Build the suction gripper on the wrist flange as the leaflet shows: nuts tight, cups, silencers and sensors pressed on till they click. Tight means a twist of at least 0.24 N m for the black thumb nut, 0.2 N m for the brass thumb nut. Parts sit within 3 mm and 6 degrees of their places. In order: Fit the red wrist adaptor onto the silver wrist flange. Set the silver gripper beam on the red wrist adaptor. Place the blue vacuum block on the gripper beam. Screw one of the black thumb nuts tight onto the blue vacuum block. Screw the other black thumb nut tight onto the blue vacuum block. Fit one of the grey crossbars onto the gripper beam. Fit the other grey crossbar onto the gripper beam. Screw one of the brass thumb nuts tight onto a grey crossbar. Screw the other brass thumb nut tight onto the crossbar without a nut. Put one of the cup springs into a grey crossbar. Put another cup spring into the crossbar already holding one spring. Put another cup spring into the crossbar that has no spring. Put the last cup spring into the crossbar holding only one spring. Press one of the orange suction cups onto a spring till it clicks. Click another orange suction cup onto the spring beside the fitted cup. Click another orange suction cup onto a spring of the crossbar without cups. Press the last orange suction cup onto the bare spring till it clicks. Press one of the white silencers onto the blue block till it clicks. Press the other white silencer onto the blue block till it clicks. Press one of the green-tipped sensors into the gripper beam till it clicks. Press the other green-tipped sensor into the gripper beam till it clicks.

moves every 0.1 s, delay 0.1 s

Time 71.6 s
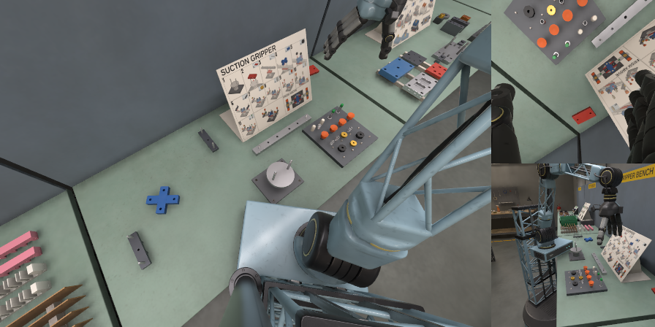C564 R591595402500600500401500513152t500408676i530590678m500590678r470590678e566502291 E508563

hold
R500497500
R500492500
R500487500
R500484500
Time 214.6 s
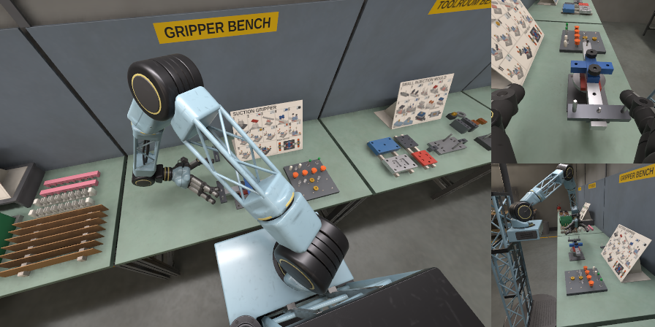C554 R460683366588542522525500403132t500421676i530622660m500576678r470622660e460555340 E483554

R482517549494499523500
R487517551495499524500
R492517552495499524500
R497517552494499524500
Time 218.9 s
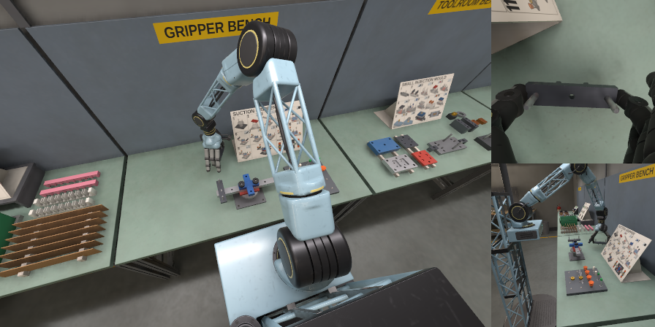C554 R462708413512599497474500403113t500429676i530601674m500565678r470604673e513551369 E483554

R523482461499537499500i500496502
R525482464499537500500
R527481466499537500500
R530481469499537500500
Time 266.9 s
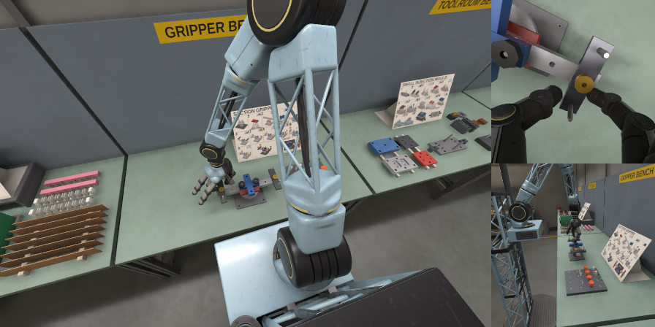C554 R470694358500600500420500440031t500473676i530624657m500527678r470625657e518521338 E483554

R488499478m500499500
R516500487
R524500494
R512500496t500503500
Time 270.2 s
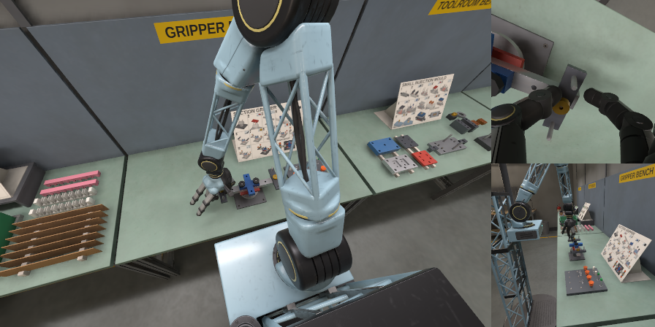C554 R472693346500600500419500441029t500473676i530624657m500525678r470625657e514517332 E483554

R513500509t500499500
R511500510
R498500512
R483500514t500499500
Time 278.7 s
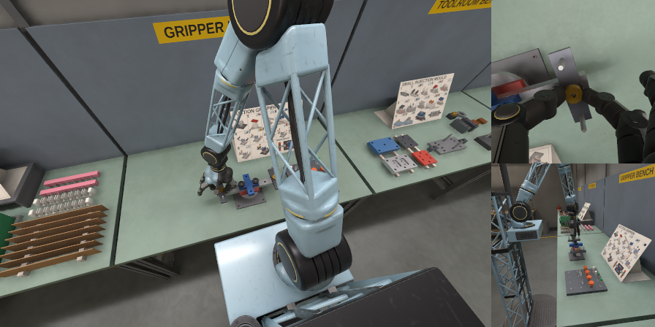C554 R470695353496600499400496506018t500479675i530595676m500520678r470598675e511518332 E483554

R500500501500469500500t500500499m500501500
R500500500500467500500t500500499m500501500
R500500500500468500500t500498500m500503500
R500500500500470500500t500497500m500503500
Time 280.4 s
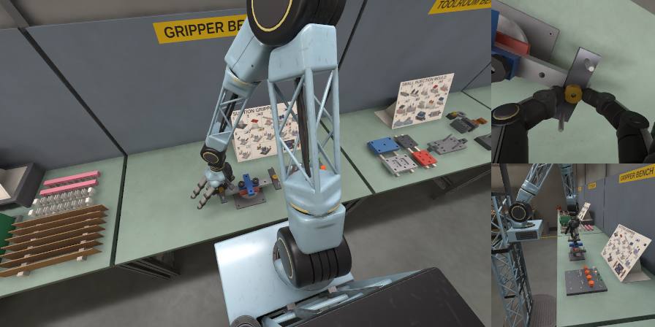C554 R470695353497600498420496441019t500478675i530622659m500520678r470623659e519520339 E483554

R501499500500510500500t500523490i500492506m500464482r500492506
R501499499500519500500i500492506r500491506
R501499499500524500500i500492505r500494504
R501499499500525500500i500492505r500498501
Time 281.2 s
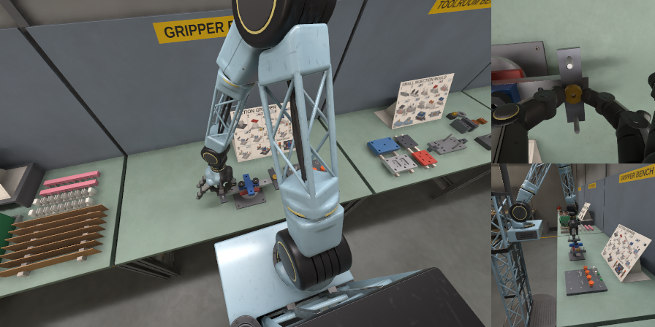C554 R470695353496600499401496490018t500479675i530603672m500520678r470603674e513519334 E483554

R500499499500515499500i500493503
R500499499500507500500
hold
R500500500500499500500
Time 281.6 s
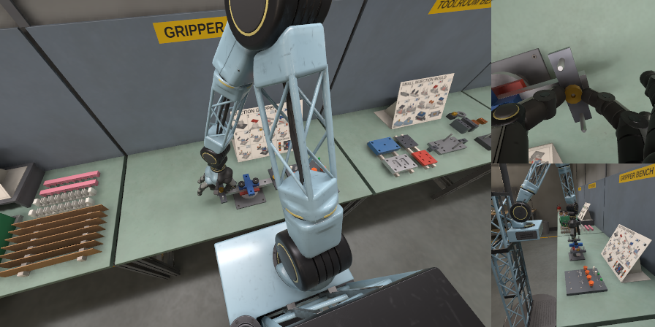C554 R470695352496600500400496507019t500478675i530595676m500520678r470607671e510518332 E483554

hold
hold
hold
hold
R500499499500502499500t500513495m500479491
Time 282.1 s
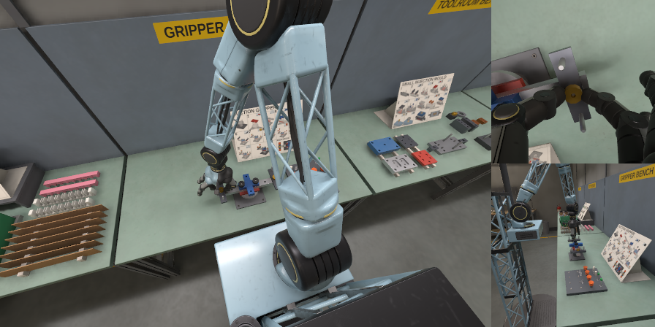C554 R470695353496600500400496505018t500478675i530595676m500520678r470608671e511518332 E483554

R500499498501500499500t500501500m500498500
R500499498501489499500t500499500m500501500
R500499498500476499500
R500500500500470500500t500500499
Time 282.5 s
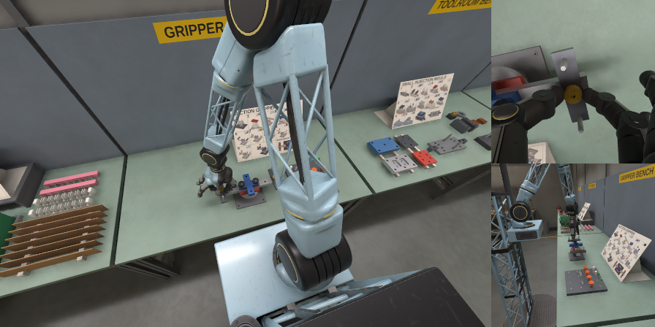C554 R470694352497600500400497494022t500476676i530595676m500522678r470608671e511518332 E483554

R500500500500469500500t500500499m500501500
R500500500500469500500t500498500i500502499m500503500r500501499
R500500501500471500500t500498500m500503500
R500500501499482500500t500498500
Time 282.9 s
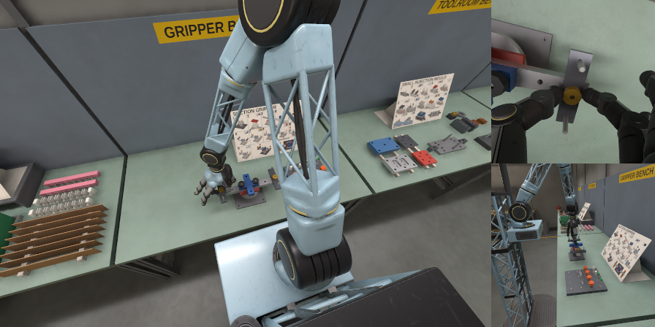C554 R470694352497600499413497451025t500475675i530595675m500523678r470607671e515519336 E483554

R500500500499493500500
R500500500500499500500i500507497r500508495
Rt500501500r500508495
Rt500501500i500513493r500510493
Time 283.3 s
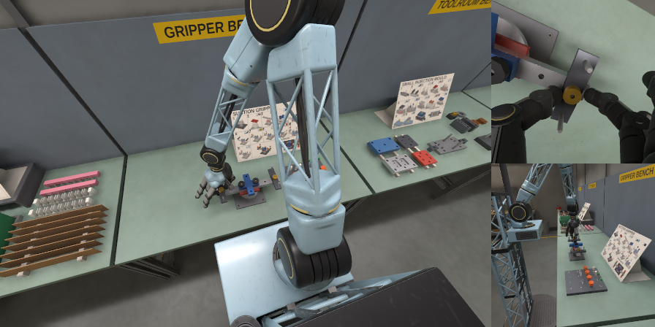C554 R470694352498600498419497441028t500473675i530600674m500525678r470607671e518520338 E483554

Ri500524484m500498500r500516487
Rt500504501m500494500
hold
Rt500499500m500494500
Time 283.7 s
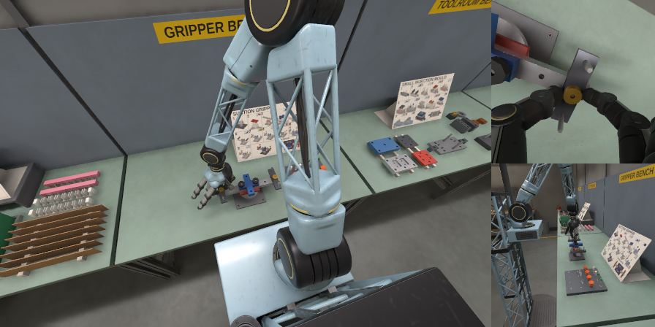C554 R470694352497600498419497442024t500475676i530623659m500522678r470622659e518520338 E483554

Rt500504498i500501499m500493497
Rt500514495i500498502m500479491r500495504
Rt500523491i500494505m500467484r500493506
Rt500525490i500491507m500465482r500492506
R500499500500502500500i500491507m500464482r500492506
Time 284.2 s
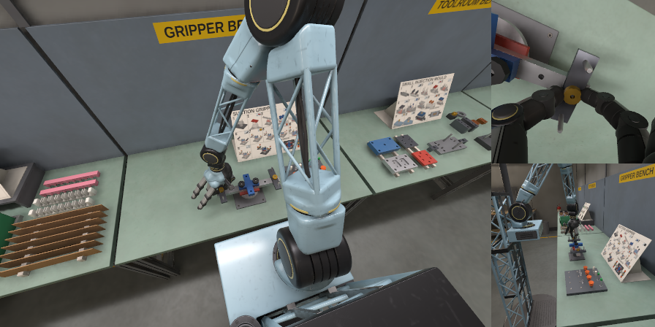C554 R470695352498600498419497442020t500477675i530620661m500520678r470620660e518520338 E483554

R500499500500509500500i500494504r500492506
R500499500500518500500i500498502r500492505
R500498500500523501500i500499500r500492505
R500499500500524500500i500501499r500492505
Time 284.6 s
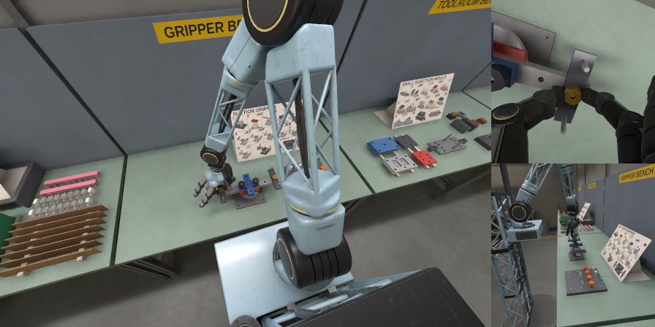C554 R470695352497600498412497453019t500478675i530607671m500520678r470611668e516520337 E483554

R500499501500525500500i500498501r500492505
R499499502501525500500i500494503m500464481r500492505
R500499501501525500500r500493503
R500499500500523500500i500495503
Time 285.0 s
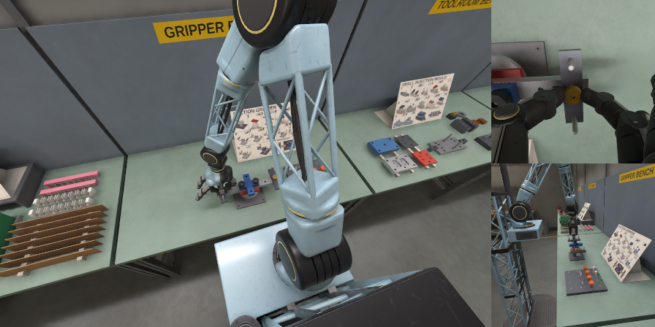C554 R470695352496600499401496486017t500478675i530606671m500519678r470601674e512518333 E483554

R500499500500515500500i500495503r500497501
hold
Ri500498501m500464482r500498501
R500500500500500500500
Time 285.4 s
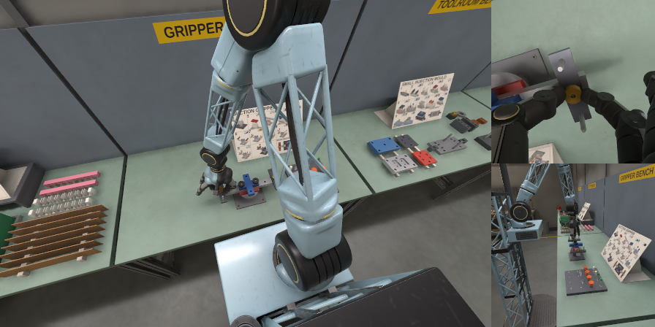C554 R470694352496600500400496507018t500478675i530599675m500519678r470596676e510518331 E483554

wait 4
Rt500516494i500499500m500474489
Rt500505498i500499500m500492497
R500499500t500499500i500501500m500500501
Ri500501500m500501500
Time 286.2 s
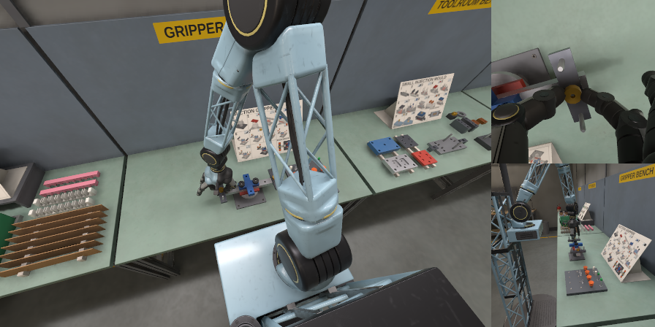C554 R470694352496600500400496506019t500477676i530598675m500520678r470595676e510518331 E483554

hold
Rt500500499m500500499
Rt500497499m500502499
Rt500494500i500509494m500506500r500511494
Rt500493500i500517489m500506500r500517491
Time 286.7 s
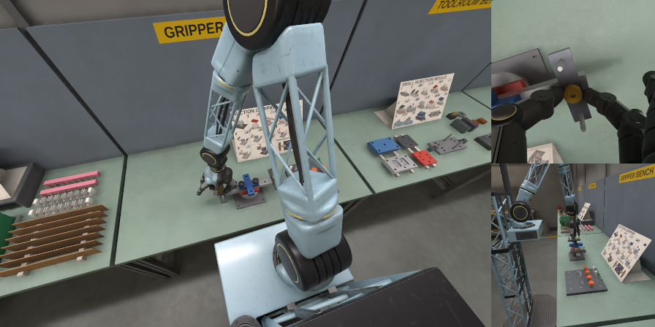C554 R470694352496600500400496507025t500474675i530599675m500523678r470595676e510518331 E483554

Rt500497500i500519487m500504500r500517490
R501497500t500502501i500518486m500497500r500521485
R504486500m500495500
R508477501500502500500t500504500
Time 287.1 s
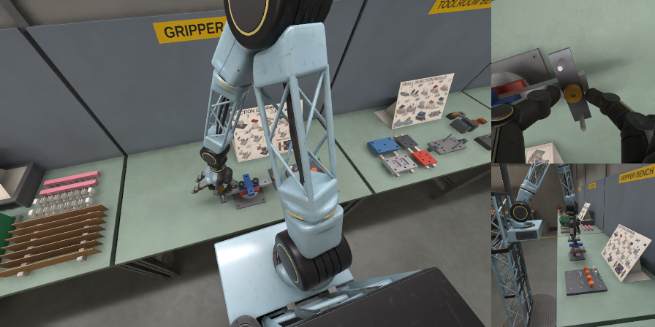C554 R470693352496600500400496507031t500471676i530621660m500526678r470618662e511517330 E483554

R518478504500511500500t500501500m500499500
R529484507500521500500t500508498i500498502m500489497r500498502
R541488510499529500500t500502500i500501500m500499500r500501500
R551489511500533500500t500504499i500500501m500495499r500500501
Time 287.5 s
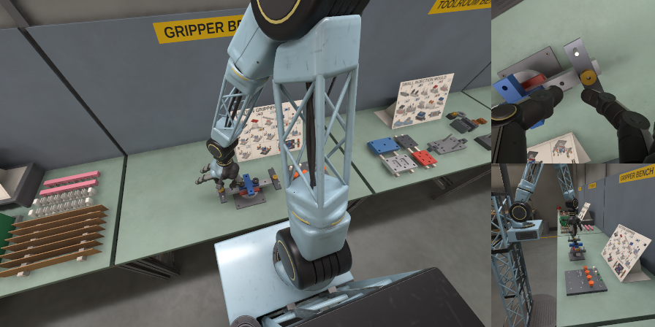C554 R479685354496600502404496527019t500476675i530624657m500518677r470624658e519512323 E483554

R556489513500535500500t500500501i500501499m500504502r500501499
R556489512500535500500m500503501
R555488513500535500500
R555488512500535499500
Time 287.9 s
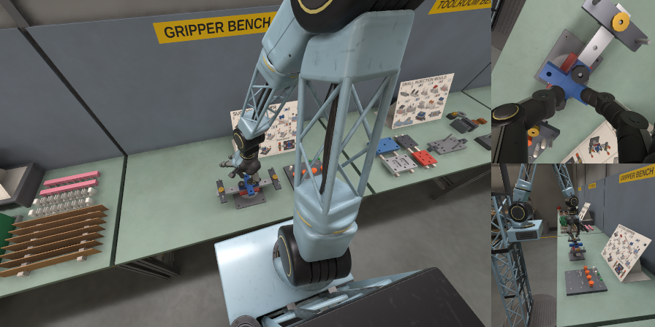C554 R502680360496600503429495571021t500477676i530624657m500521678r470624657e530507316 E483554

R555488513500535499500
R555489513500535499500
R555489513500535499500
R555489513500535499500
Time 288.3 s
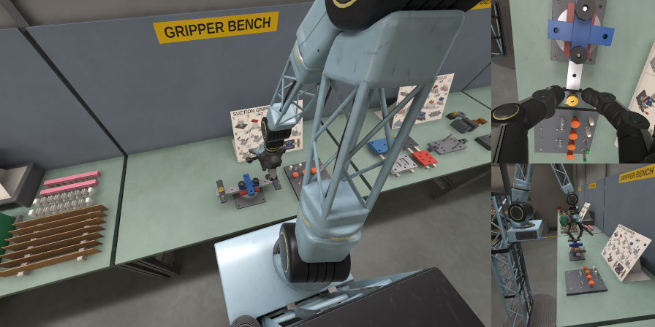C554 R525676365498600504474495596022t500477676i530625656m500522678r470625657e537504309 E483554

R555488514500535499500
R556489513500535499500
R556489513500535499500
R555489513500535498500
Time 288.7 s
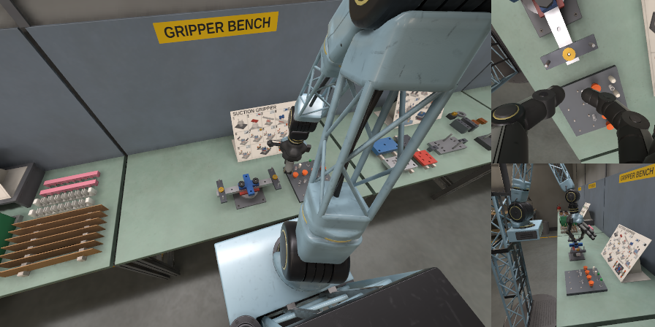C554 R548671370500600504524496597022t500477676i530625656m500522678r470625657e541504306 E483554

R555488514500535498500
R555489514500535498500
R556489514500535499500
R555489514500535499500
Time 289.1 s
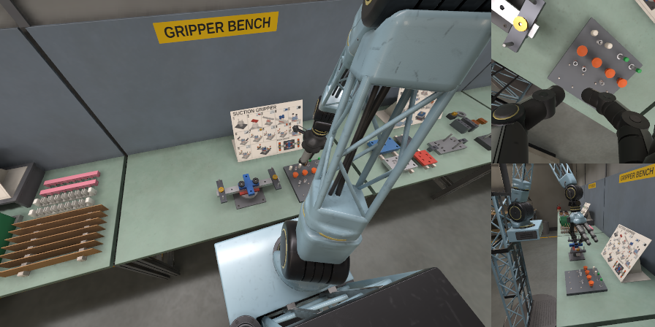C554 R571666376503600503569496572022t500477676i530625656m500522678r470625657e545504308 E483554

R555489514500535499500
R553489513500533498500
R545491512500528498500
R534493508500521499500
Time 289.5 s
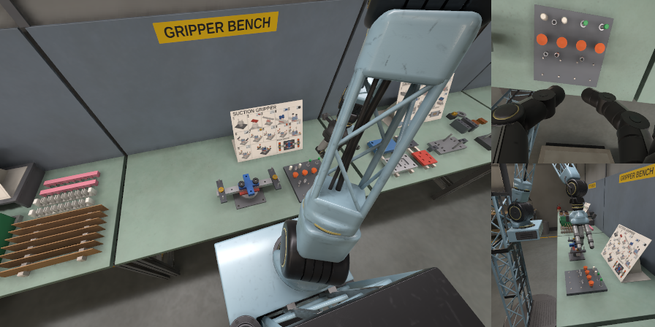C554 R594661381504600502595496531022t500477676i530625656m500522678r470625657e548506313 E483554

R518496504500511499500
R506499501
R499500501500500499500
hold
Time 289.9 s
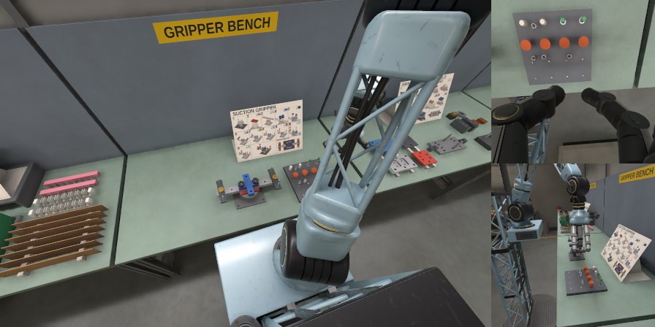C554 R601660383505600501599495516022t500477676i530625656m500522678r470625657e550508317 E483554

R500500500
hold
R500504500e502503498
R500510500e502509498
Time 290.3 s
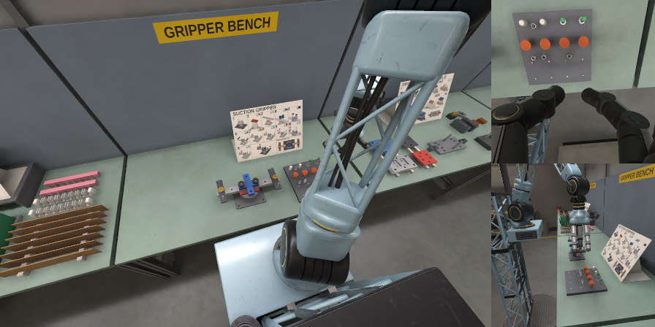C554 R601660383505600501598495516022t500477676i530625656m500522678r470625657e550508317 E483554

R500516500e501516499
R500521500e500520500
R500526500e501523503
R500526500e501523503
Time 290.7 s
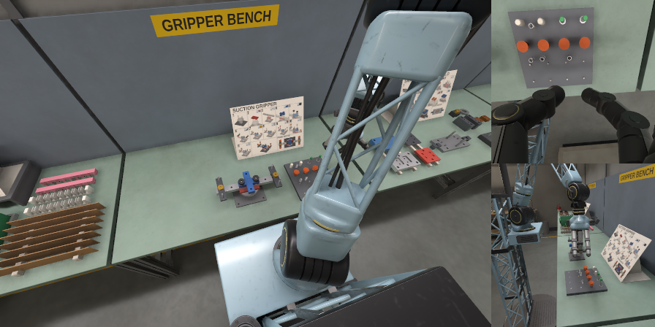C554 R601661383505600501598495517022t500477676i530625656m500522678r470625657e551507317 E483554

R500524500e500522502
R499521500e500521499
R499520500e500521498
R500521500e500521499
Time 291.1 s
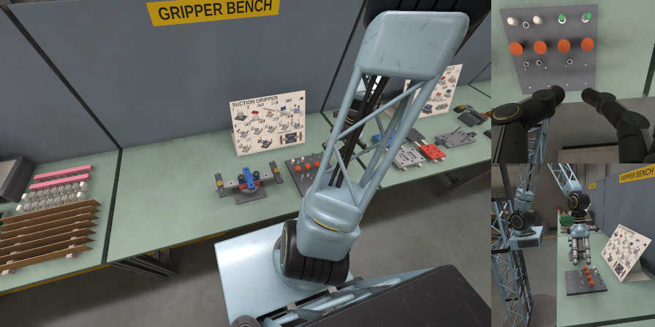C554 R600662383505600501598495517022t500477676i530625656m500522678r470625657e551507318 E483554

R500522500e500521500
R500522500e500521500
R500521500e499521499
R500521499e499522499
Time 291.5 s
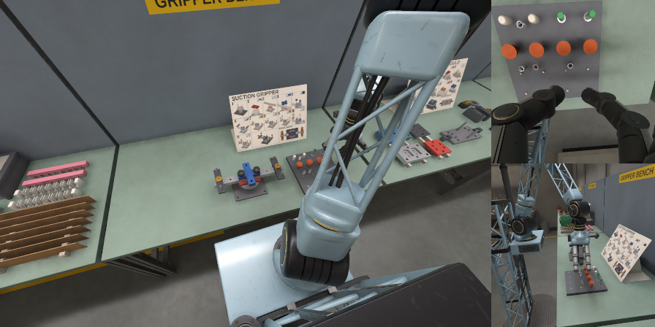C554 R600662383505600501598495517022t500477676i530625656m500522678r470625657e551507318 E483554

R500521500e499522499
R500522500e500522499
R500522500e500522500
R500520500e500521499
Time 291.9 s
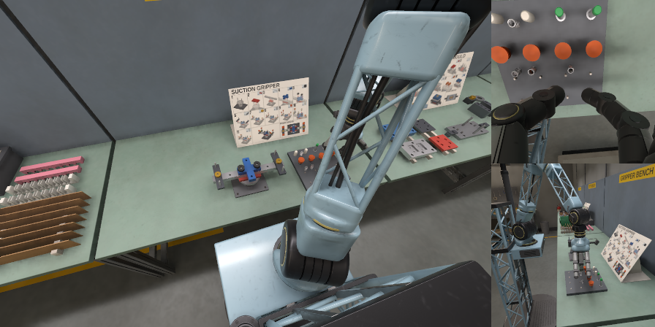C554 R600662383505600501598495517022t500477676i530625656m500522678r470625657e551507318 E483554

R500515500e499519495
R500509500e499513495
Re499505498
hold
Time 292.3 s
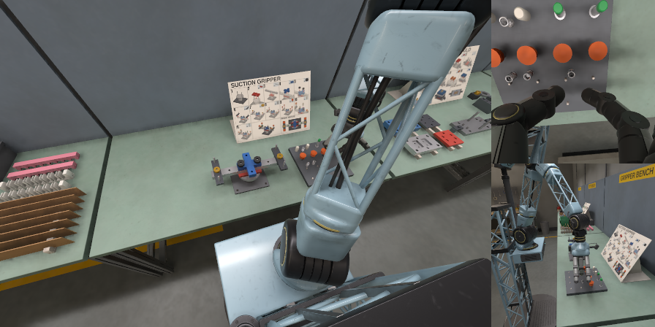C554 R600660383505600501598495516022t500477676i530625656m500522678r470625657e550507316 E483554

hold
hold
hold
R500510503500499500500
R499519506
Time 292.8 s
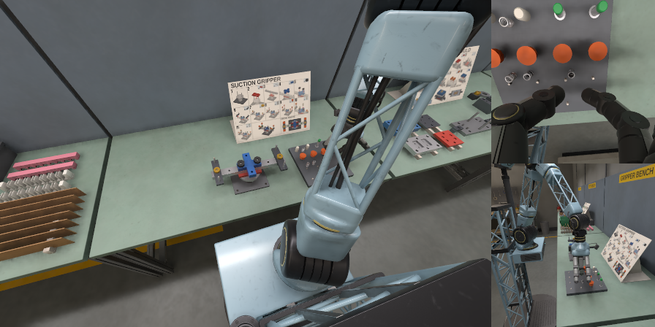C554 R600660383505600501598495517022t500477676i530625656m500522678r470625657e550508317 E483554

R499523505
R500519502
R501511499
hold
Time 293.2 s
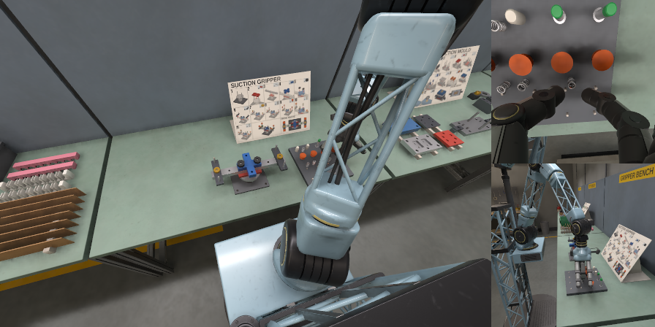C554 R600668385505600501598495517022t500477676i530625656m500522678r470625657e552511324 E483554

hold
hold
R499510500
R499519500t500502500m500498500
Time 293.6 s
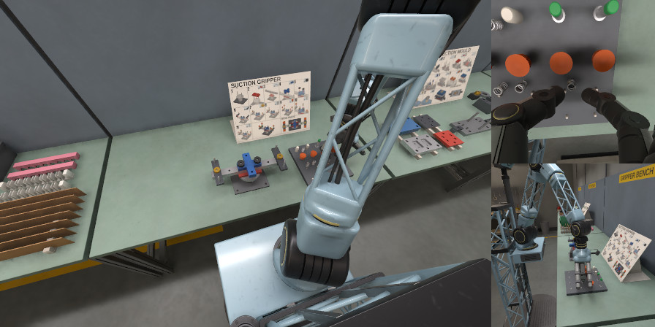C554 R600669384505600501598495517022t500477676i530625656m500522678r470625657e553511324 E483554

R500520500t500506500m500495500
R500513500501499500500m500495500
R500506499t500506500m500495500
Rt500506500m500495500
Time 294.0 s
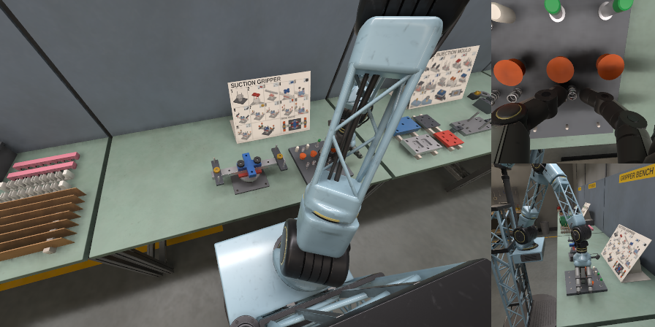C554 R600676384505600501598495518014t500481676i530625656m500518678r470625657e554514329 E483554

Rt500501500m500499500
Rt500503498i500498502m500494497r500498502
Rt500507497i500494505m500488495r500493506
R499498500t500510496i500493506m500484494
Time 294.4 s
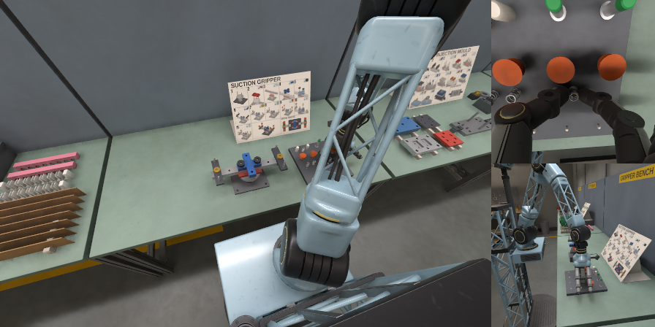C554 R600676384505600502598495518010t500483676i530625657m500517678r470625657e555514329 E483554

R498487499i500492506m500486494r500492506
R494476498i500492506m500485494r500492506
R482471493i500492506r500492506
R469474487i500492505r500492505
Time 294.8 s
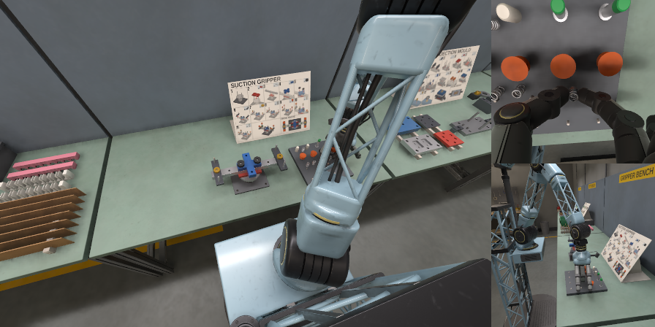C554 R599672384505600502598495518008t500484676i530616664m500515678r470615665e553512325 E483554

R459476483i500492505m500486494r500492505
R455477481i500492505r500492505
R453477480i500492505r500492505
R453477480i500492504r500493504
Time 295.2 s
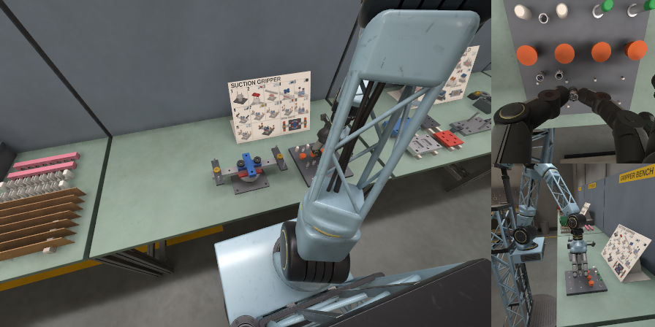C554 R584661378506600502598494518008t500484676i530606670m500515678r470605671e544504309 E483554

R453477480i500492504
R453477480
R453477480
R453477480i500498501r500498501
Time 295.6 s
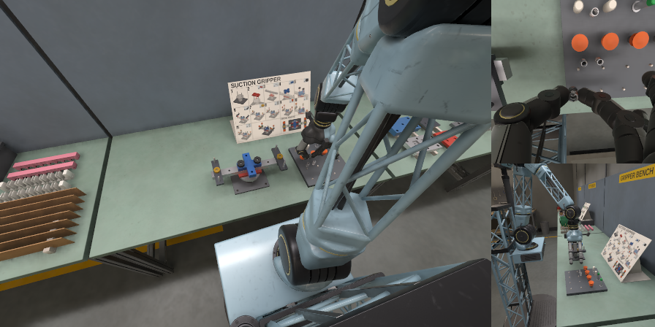C554 R564651369506600502598494518008t500484676i530597675m500515678r470599675e541500289 E483554

R453478481
R455480482
R464490486
R475501490
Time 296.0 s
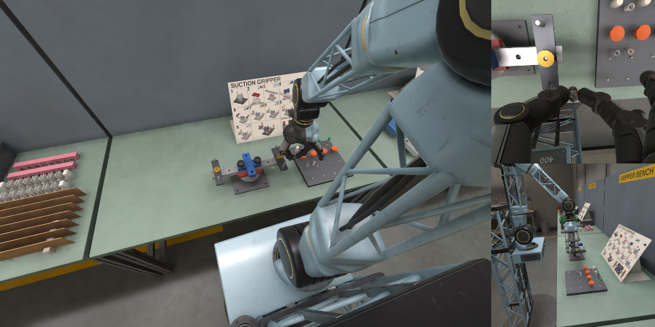C554 R545642361506600503598493518008t500484676i530595676m500515678r470598676e542499271 E483554

R487505496
hold
R500500500
hold
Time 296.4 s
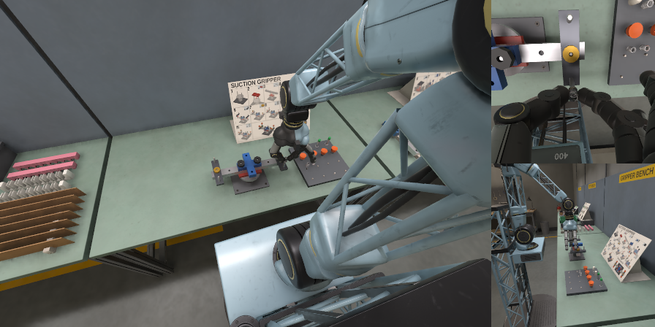C554 R538642358506600502598494518008t500484676i530595676m500515678r470597676e542499269 E483554

hold
R500501501499500500500
R500502502499500501500
R500504502
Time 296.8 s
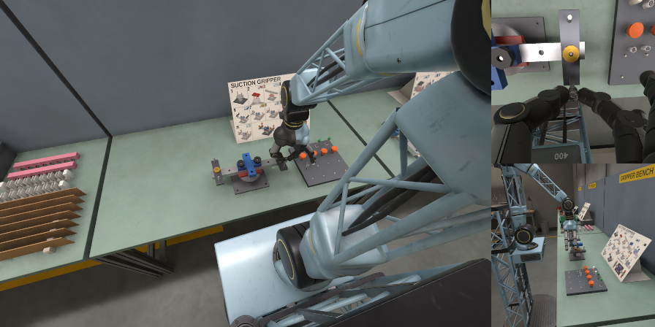C554 R538643359505600501598495518008t500484676i530595676m500515678r470597676e542499270 E483554

R500505501
R500505500
R500505500
R500506499
